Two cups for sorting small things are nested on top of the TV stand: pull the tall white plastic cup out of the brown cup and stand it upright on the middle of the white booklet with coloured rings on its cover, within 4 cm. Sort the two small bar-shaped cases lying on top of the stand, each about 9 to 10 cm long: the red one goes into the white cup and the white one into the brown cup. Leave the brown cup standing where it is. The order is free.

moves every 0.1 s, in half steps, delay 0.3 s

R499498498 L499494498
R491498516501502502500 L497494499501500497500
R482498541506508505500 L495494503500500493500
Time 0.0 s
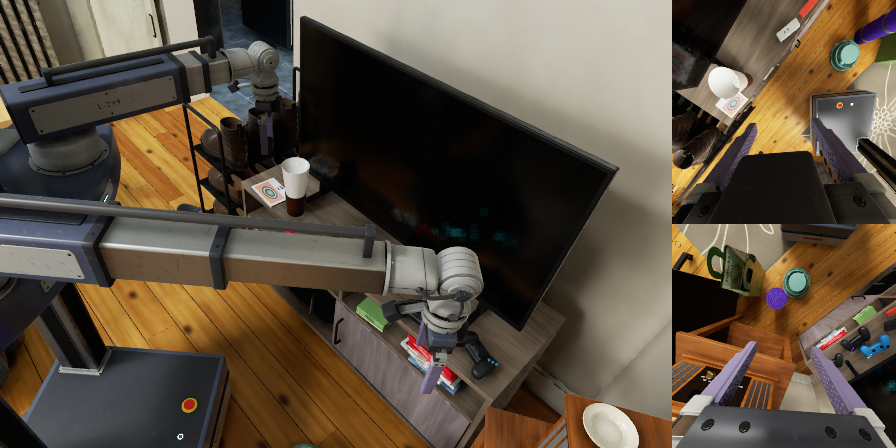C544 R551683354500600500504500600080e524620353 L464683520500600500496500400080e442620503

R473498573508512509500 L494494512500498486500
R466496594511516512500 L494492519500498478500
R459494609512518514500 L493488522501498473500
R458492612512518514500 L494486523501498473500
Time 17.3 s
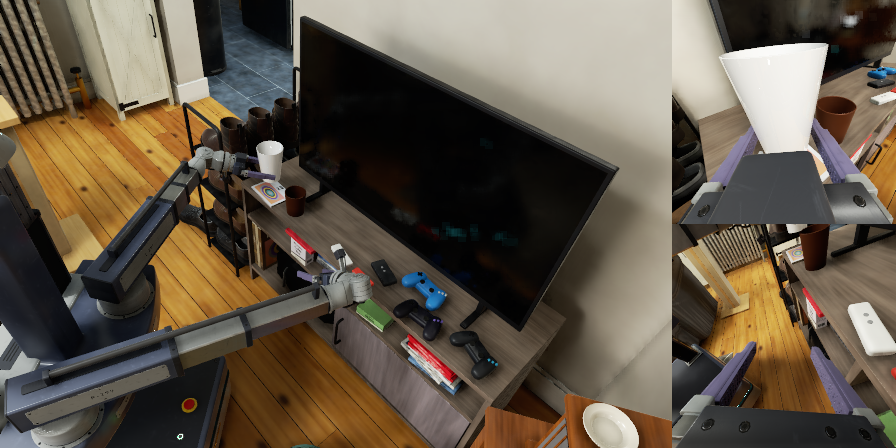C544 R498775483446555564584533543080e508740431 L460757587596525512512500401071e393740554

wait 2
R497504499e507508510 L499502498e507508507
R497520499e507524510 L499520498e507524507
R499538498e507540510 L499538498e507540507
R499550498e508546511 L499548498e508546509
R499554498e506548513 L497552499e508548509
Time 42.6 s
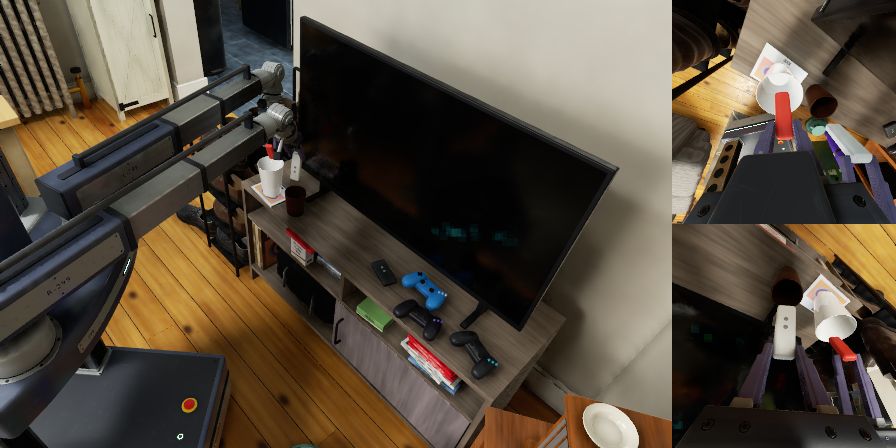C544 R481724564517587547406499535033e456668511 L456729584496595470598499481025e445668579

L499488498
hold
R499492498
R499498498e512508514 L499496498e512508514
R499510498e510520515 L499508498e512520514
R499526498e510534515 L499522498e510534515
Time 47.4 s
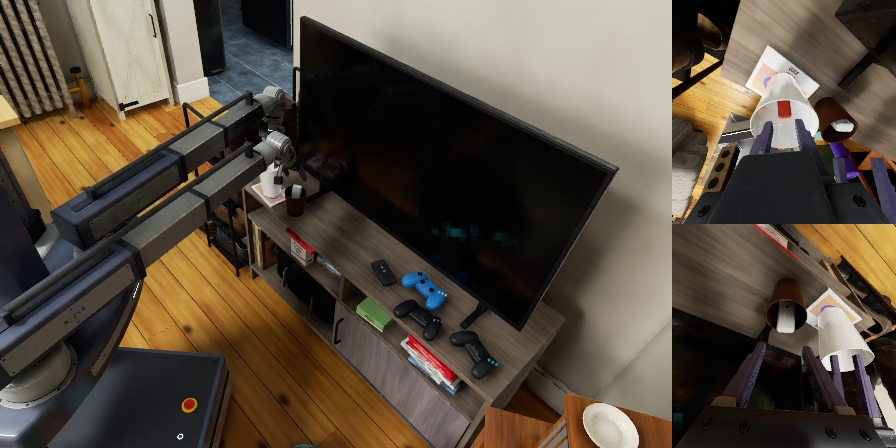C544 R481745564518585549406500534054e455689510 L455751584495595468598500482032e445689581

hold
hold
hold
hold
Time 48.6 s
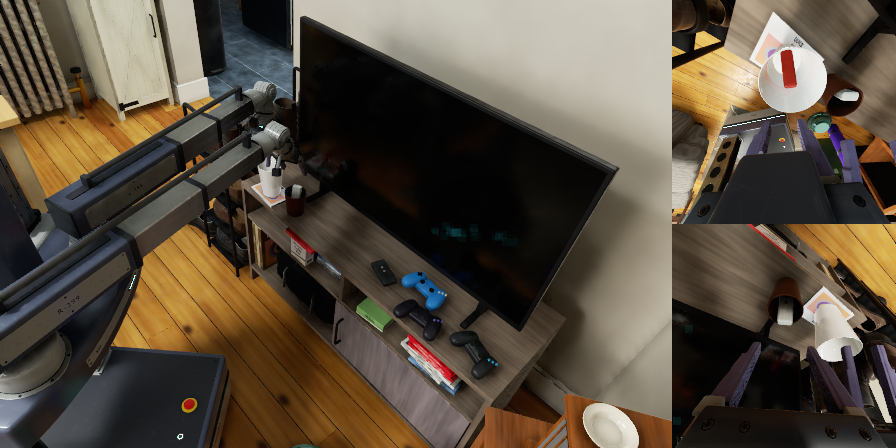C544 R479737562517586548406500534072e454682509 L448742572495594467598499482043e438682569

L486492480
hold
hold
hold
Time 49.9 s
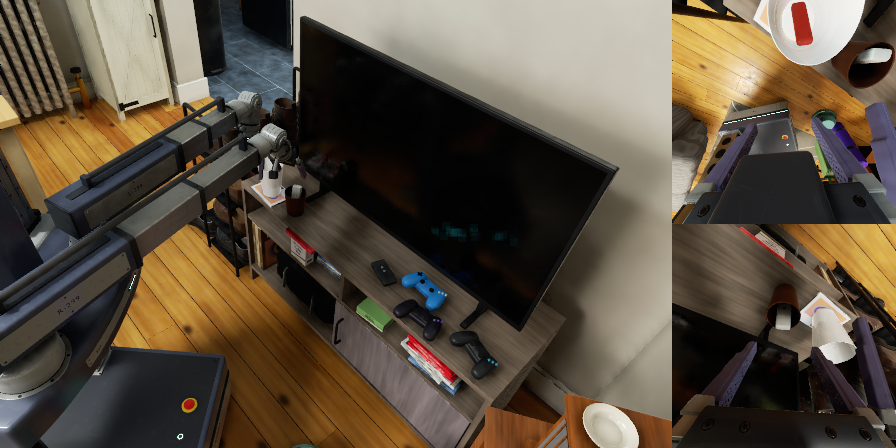C544 R478737559517586548406500534080e453682506 L440743557495595470598500482080e430682553

hold
hold
hold
hold
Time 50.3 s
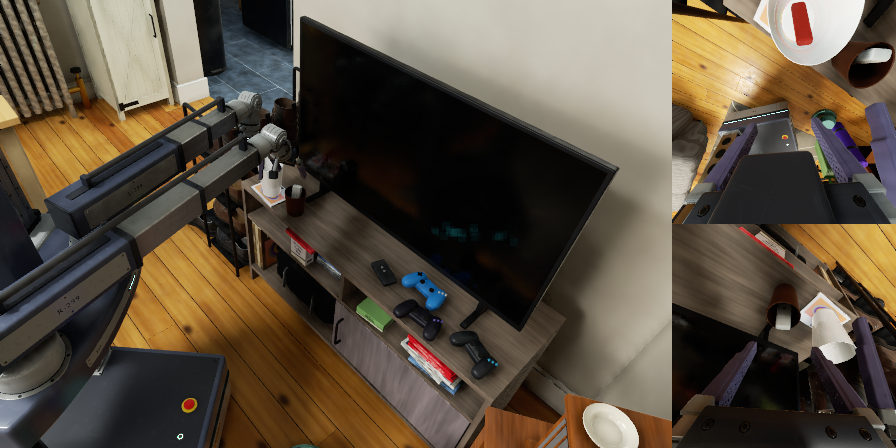C544 R478737559517586548406500534080e453682506 L440743557495595470598500482080e430682553

done
